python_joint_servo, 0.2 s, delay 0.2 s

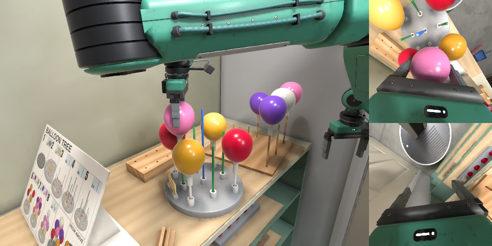R joints -36 -5 -28 137 -21 -105 45, 202 -99 122, 0 0 -100, 50 87 0, 110. L joints 79 79 -89 121 -98 84 -86, 449 410 309, -1 3 -100, -78 62 2, 92. Torso joints 884. Base. Camera -136 722 569, 80 -45 -39, -51 -86 -5
right.servo_j([-0.621, -0.094, -0.493, 2.387, -0.364, -1.834, 0.791])
right.gripper.move(0.110)
left.servo_j([1.381, 1.370, -1.553, 2.114, -1.707, 1.473, -1.493])
left.gripper.move(0.092)
torso.move(0.884)
base.move(0.000, 0.000, 0.000)

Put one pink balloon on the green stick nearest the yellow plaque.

right.servo_j([-0.618, -0.097, -0.494, 2.385, -0.366, -1.837, 0.791])
left.servo_j([1.362, 1.362, -1.562, 2.104, -1.729, 1.456, -1.491])
left.gripper.move(0.091)
